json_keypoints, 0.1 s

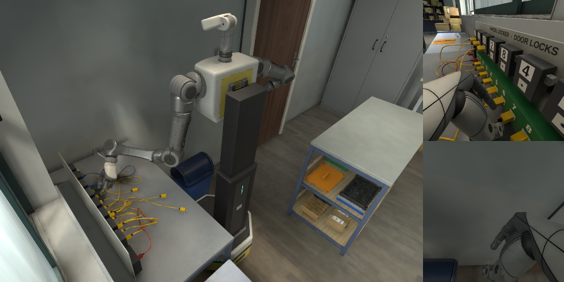R 360 -318 148, 10 22 -97, 91 -41 0, 18, tips 15 27 134, 17 75 135, 7 47 81, -11 44 71. L 238 674 82, 6 59 -81, 100 -9 0, 15, tips 15 -29 134, 17 -72 135, 7 -49 69, -11 -45 64. Base. Camera -824 889 1146, 58 -55 -61, -66 -75 4
{"right": {"points": [348.7, -344.4, 264.1, 343.4, -310.3, 147.7, 377.5, -325.8, 147.6], "thumb": [14.7, 26.9, 134.0], "index": [16.8, 74.8, 135.3], "middle": [6.9, 46.6, 80.6], "ring": [-10.8, 43.8, 71.2]}, "left": {"points": [231.2, 603.2, 179.2, 255.5, 672.1, 82.3, 220.2, 675.2, 82.2], "thumb": [15.0, -28.7, 133.6], "index": [16.8, -72.1, 134.9], "middle": [7.4, -48.5, 69.3], "ring": [-10.9, -44.8, 63.9]}, "base": [0.0, 0.0, 0.000]}

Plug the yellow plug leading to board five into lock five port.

{"right": {"points": [362.5, -349.7, 270.2, 352.5, -312.7, 154.9, 389.1, -322.8, 154.8], "thumb": [14.8, 26.9, 134.0], "index": [16.7, 74.5, 135.2], "middle": [6.9, 46.5, 80.7], "ring": [-10.8, 43.8, 71.3]}, "left": {"points": [223.1, 587.0, 183.0, 259.2, 647.9, 84.3, 223.0, 657.7, 84.2], "thumb": [14.9, -26.9, 133.5], "index": [16.3, -73.8, 134.9], "middle": [6.4, -48.3, 76.2], "ring": [-10.9, -43.4, 69.8]}, "base": [0.0, 0.2, 0.000]}
